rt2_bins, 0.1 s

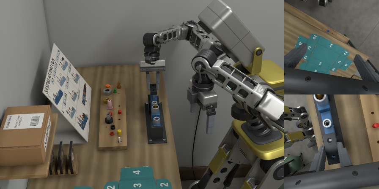R 310 -305 128, 11 36 -93, 96 -28 0, 27. L 350 270 355, 0 0 -100, 0 100 0, 110. Camera 891 1368 1244, -25 -80 -55, -95 32 -3

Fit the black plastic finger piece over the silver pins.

0 128 128 126 128 128 128 201 128 128 128 128 128 128 0
